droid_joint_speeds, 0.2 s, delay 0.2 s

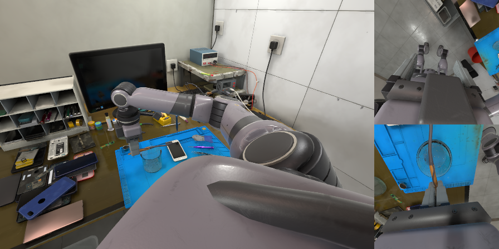R joints 53 63 -48 89 74 -96 -32, 459 -432 863, 2 1 -100, -78 63 -1, 8. L joints 124 6 -95 77 -56 97 -109, 403 -2 1119, 0 0 -100, 0 -100 0, 94. Torso joints 335. Camera 96 -81 1279, 35 -76 -55, -91 -42 0

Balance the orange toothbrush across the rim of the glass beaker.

[-0.04, -0.02, -0.01, 0.01, -0.02, 0.04, 0.02, 0.94, 0.00, 0.00, 0.00, 0.00, 0.00, 0.00, 0.00, 0.00, 0.000]
